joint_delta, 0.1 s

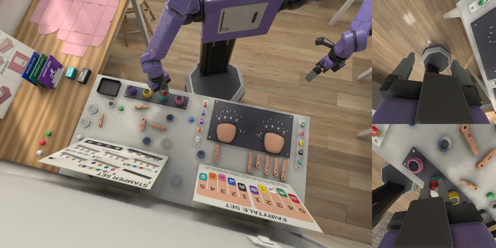R joints 158 -9 -38 134 -142 47 62, 353 -392 92, 15 10 -98, 52 -86 0, 22. L joints 155 72 37 124 74 108 -148, 399 308 166, 0 0 -100, 40 -92 0, 94. Torso joints 649. Base. Camera 793 -324 984, -29 2 -96, 14 99 -3

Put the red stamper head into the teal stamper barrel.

R483501475509523501455479 L501500500500499500500500
